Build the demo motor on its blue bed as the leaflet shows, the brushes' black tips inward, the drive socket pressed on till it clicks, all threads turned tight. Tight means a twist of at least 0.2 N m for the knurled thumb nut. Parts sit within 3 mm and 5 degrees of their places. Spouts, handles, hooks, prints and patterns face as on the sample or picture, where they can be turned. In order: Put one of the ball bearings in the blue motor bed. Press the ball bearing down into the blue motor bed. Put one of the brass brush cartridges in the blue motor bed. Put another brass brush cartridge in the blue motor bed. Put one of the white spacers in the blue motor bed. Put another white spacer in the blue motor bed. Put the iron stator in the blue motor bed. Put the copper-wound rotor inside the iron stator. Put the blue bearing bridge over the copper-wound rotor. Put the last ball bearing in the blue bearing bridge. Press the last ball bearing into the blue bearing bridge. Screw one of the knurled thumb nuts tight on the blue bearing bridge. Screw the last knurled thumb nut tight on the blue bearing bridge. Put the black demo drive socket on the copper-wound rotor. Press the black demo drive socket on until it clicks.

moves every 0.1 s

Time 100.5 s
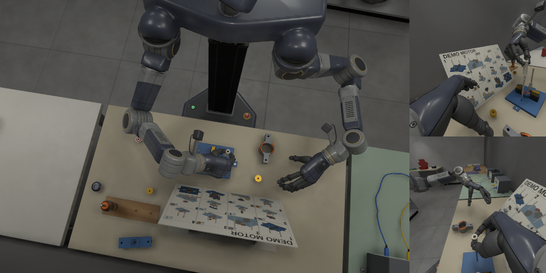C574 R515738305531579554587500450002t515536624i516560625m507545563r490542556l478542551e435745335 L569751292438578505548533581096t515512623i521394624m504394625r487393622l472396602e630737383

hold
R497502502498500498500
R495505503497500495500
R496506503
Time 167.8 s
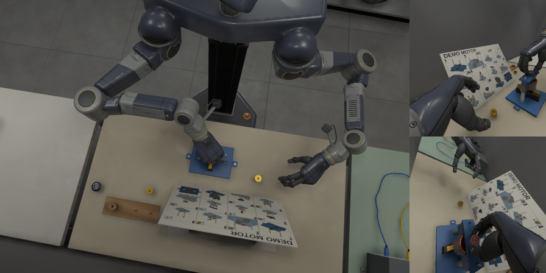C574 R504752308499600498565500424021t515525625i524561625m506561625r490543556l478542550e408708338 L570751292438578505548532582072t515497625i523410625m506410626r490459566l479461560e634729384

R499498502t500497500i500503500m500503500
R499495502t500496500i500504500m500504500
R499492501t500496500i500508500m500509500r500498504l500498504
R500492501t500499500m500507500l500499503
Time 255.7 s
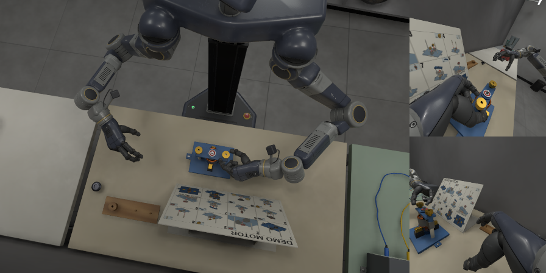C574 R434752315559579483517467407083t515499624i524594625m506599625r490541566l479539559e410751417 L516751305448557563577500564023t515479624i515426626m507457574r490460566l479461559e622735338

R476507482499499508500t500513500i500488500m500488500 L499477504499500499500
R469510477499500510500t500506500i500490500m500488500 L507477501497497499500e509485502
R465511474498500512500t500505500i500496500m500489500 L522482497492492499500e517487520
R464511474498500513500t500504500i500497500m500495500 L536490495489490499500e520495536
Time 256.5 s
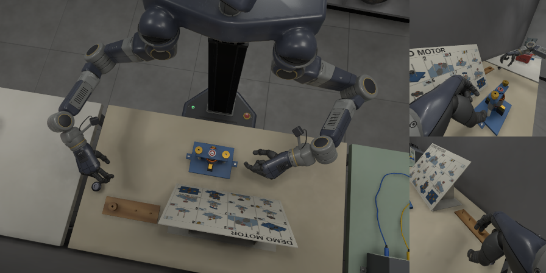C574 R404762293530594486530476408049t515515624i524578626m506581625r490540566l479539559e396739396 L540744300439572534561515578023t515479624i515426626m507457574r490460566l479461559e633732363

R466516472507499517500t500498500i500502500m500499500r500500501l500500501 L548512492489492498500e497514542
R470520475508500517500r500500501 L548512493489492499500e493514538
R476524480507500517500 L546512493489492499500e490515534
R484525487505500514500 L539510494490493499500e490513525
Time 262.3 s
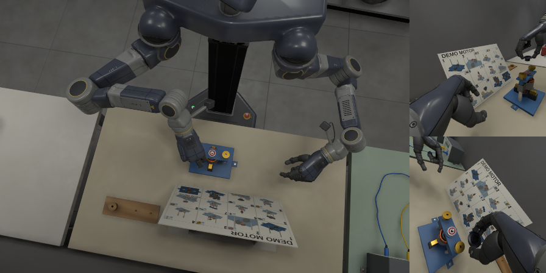C574 R492738305500600499542499409032t515522624i524569626m506568625r490543556l478542551e405705342 L569751294438579506548532581023t515479624i515427626m507457574r490460566l479461559e628741384

R541505511500499500500e535492467
R524512507e520499483 Le500502499
R507514503500499499500e505506497
R499510502
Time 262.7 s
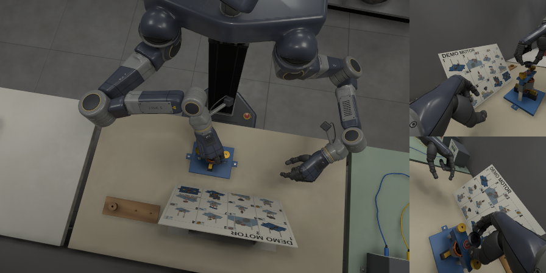C574 R504742308500600500543500410032t515522624i524569626m506569625r490543556l478542551e414704333 L569751294438578506548532581023t515479624i515427626m507457574r490460566l479461559e628741384

hold
hold
hold
R498502501499500499500
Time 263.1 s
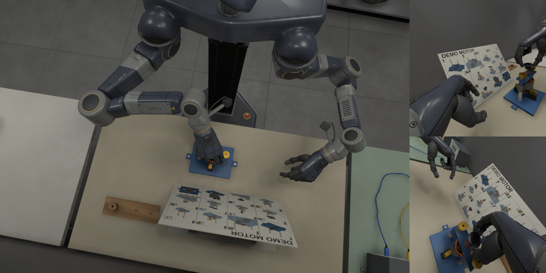C574 R504744308500600500543500410032t515522624i524569626m506568625r490543556l478542551e414705333 L569751294438578506548532581023t515479624i515427626m507457574r490460566l479461559e628741384

R496504502499500497500
R496504503
R497503502
R499503501
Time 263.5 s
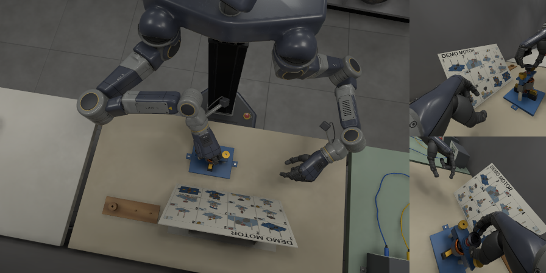C574 R503745308503600499543498410032t515522624i524569626m506569625r490543556l478542551e412707335 L569751294438578506548532581023t515479624i515426626m507457574r490460566l479461559e628741384

R500502501
R500501501
hold
hold
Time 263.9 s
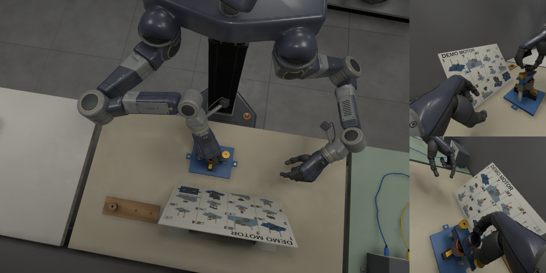C574 R503746308503600499543498410032t515522624i524569626m506568625r490543556l478542551e412708335 L569751294438578506548532581023t515479624i515427626m507457574r490460566l479461559e628741384

hold
hold
hold
R498500501
hold
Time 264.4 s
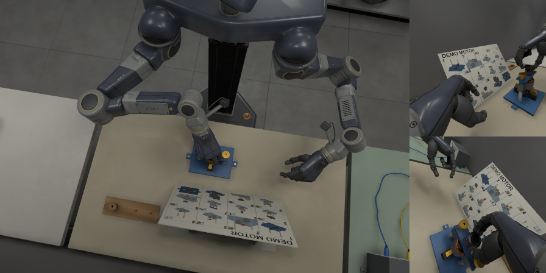C574 R503746308503600499543498410032t515522624i524569626m506568625r490543556l478542551e412708335 L569751294438578506548532581023t515479624i515427626m507457574r490460566l479461559e628741384

hold
hold
Rt501506500i499495499m500497499r500500501l500500501
Rt501505500i499496499m500498499r500499502
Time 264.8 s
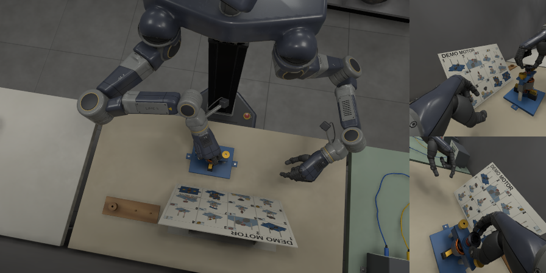C574 R503746308503600499543498410033t515521624i524569626m506568625r490543556l478542551e411708335 L569751294438578506548532581023t515479624i515427626m507457574r490460566l479461559e628741384

Rt501504500r500499503l501499502
Ri499497499m500499500r500499503l501499503
Rt500504499i500498499r500499503l501499503
Rt500503499r500499503l501499503
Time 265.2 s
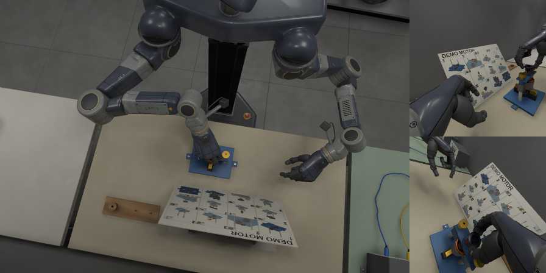C574 R503746308503600499543498410033t515521625i524569625m506568625r490542559l478541554e411708335 L569751294438578506548532581023t515479624i515427626m507457574r490460566l479461559e628741384

Rt500502500i500498500m500499500
Rt500501500i500499500m500499500r500500499l500500499
Rt500499500i500501500m500501500
Rt500499500i500502500m500502500
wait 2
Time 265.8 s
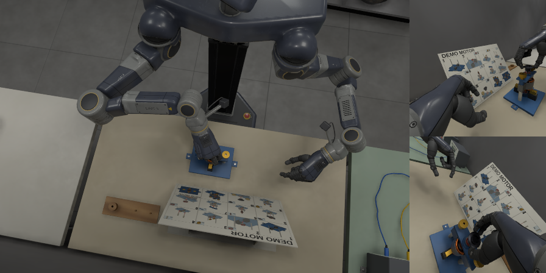C574 R503746308503600499543498410037t515519625i524571625m507570625r490541560l478540554e411708335 L569751294438578506548532581023t515479624i515427626m507457574r490460566l479461559e628741384

Rt500496500i500504500m500504500
Rt500492500i500510500m500511500r500500502l500500502
Rt500494500r500500503l501499504
Rr500501503
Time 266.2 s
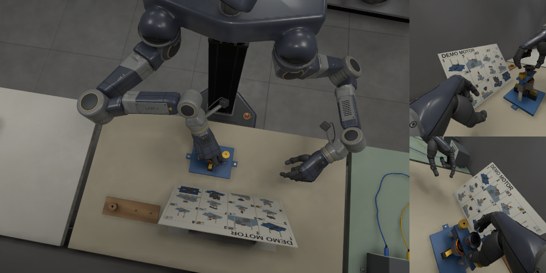C574 R503746308503600499543498410052t515513625i524579625m507580626r490541561l478540556e411708335 L569751294438578506548532581023t515479624i515427626m507457574r490460566l479461559e628741384

Rr500500502
Rr500500502l500500502
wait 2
R500498501r500499501
R500493501
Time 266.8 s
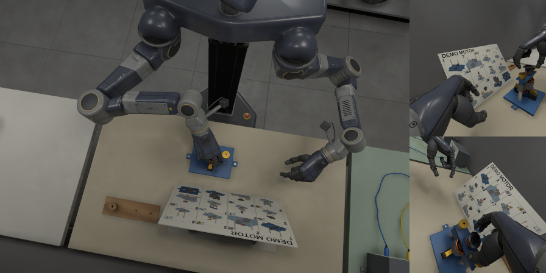C574 R503746308503600499543498410054t515512625i524581625m507581626r490542565l478539559e412708335 L569751294438578506548532581023t515479624i515427626m507457574r490460566l479461559e628741384

R499488501r500499501
R499485502
R499485502
R500491501
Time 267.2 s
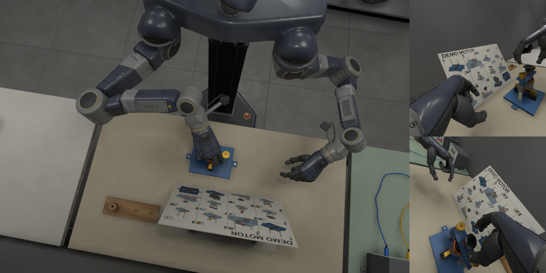C574 R503741308503600499543498410054t515512625i524581625m507581626r490540566l478539559e412705335 L569751294438578506548532581023t515479624i515427626m507457574r490460566l479461559e628741384

R500497501
hold
hold
Rt505502500i500504500m500501500
Rt530518498i501519498m500511501r500499507l500500501
